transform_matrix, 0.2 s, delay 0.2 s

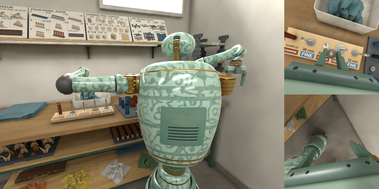R 319 -418 267, 0 0 -100, 0 -100 0, 110. L 348 634 160, 38 19 -91, 45 -89 0, 30. Base. Camera -638 124 445, 96 7 -26, 7 -100 -1
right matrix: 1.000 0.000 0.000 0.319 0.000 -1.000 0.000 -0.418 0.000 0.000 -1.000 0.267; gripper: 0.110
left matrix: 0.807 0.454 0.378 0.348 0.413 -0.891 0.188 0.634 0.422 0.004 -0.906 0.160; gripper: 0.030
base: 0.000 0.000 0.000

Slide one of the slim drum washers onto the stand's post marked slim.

right matrix: 1.000 0.000 0.000 0.319 0.000 -1.000 -0.001 -0.419 0.000 0.001 -1.000 0.267
left matrix: 0.801 0.465 0.377 0.339 0.420 -0.885 0.200 0.656 0.427 -0.002 -0.904 0.160; gripper: 0.017
